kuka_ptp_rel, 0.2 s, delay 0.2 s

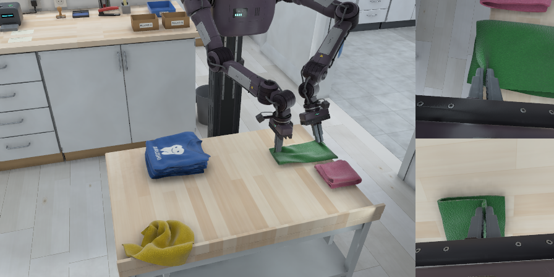R joints 36 -12 -19 50 -6 -85 -62, 598 -12 831, 3 0 -100, -100 -1 -3, 4. L joints 81 28 -119 83 -46 -32 -36, 582 179 831, 46 14 -88, 7 -99 -12, 5. Torso joints 803. Base. Camera 1703 -623 1713, -79 23 -56, 27 96 2

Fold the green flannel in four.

R: GRIP(0.0)
L: PTP_REL {A1 0.00, A2 0.10, A3 -0.04, A4 0.01, A5 0.10, A6 0.03, A7 -0.10}
L: GRIP(6.6)
